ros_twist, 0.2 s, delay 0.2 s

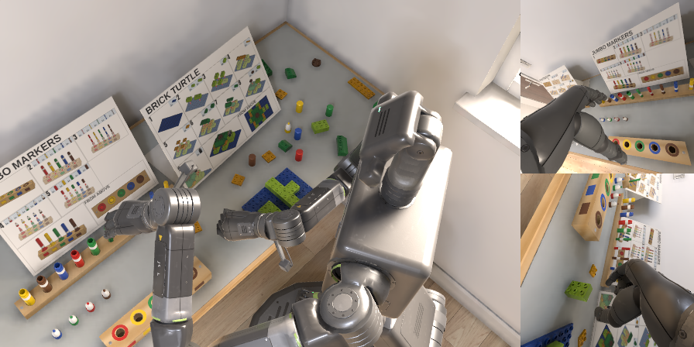R 339 -67 87, 41 -57 -71, 81 58 0, 29, tips 15 17 124, 15 77 125, 7 44 74, -10 40 66, -21 39 59. L 470 137 335, 0 0 -100, -100 0 0, 96, tips 15 12 123, 21 -106 124, 4 -106 125, -13 -107 122, -28 -104 102. Base. Camera 92 596 1455, 14 -51 -85, -95 -32 4

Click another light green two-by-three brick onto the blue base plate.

right_twist: {linear: {x: 0.006, y: -0.002, z: -0.058}, angular: {x: -0.03, y: -0.03, z: -0.04}}
right_gripper: {position: 0.029}
right_thumb: {thumb_x: 0.000, thumb_y: 0.000, thumb_z: 0.000}
right_index: {index_x: 0.000, index_y: 0.000, index_z: 0.000}
right_middle: {middle_x: 0.000, middle_y: 0.000, middle_z: 0.000}
right_ring: {ring_x: 0.000, ring_y: 0.000, ring_z: 0.000}
right_little: {little_x: 0.000, little_y: 0.000, little_z: 0.000}
left_twist: {linear: {x: 0.000, y: 0.000, z: 0.000}, angular: {x: 0.00, y: 0.00, z: 0.00}}
left_gripper: {position: 0.096}
left_thumb: {thumb_x: 0.000, thumb_y: 0.000, thumb_z: 0.000}
left_index: {index_x: 0.000, index_y: 0.000, index_z: 0.000}
left_middle: {middle_x: 0.000, middle_y: 0.000, middle_z: 0.000}
left_ring: {ring_x: 0.000, ring_y: 0.000, ring_z: 0.000}
left_little: {little_x: 0.000, little_y: 0.000, little_z: 0.000}
cmd_vel: {linear: {x: 0.000, y: 0.000}, angular: {z: 0.00}}
